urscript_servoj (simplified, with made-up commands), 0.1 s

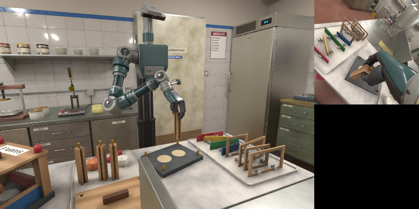R joints 25 19 -53 126 8 -95 43, 419 42 181, 2 1 -100, 96 29 2, 20, tips 16 28 124, 23 63 125, 6 63 125, -10 43 56, -22 42 51. Torso joints 893. Base. Camera 1167 -311 406, -93 30 -19, 31 95 -2
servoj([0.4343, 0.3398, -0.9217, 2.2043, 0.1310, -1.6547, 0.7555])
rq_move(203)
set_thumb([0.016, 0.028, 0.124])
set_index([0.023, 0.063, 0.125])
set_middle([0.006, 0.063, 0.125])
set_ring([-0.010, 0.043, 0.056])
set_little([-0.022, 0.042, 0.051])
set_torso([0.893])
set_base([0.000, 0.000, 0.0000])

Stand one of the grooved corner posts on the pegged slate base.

servoj([0.4252, 0.3414, -0.9262, 2.1952, 0.1235, -1.6377, 0.7577])
rq_move(242)
set_thumb([0.019, 0.062, 0.109])
set_index([0.021, 0.045, 0.119])
set_middle([0.006, 0.045, 0.117])
set_ring([-0.011, 0.043, 0.056])
set_little([-0.021, 0.042, 0.051])
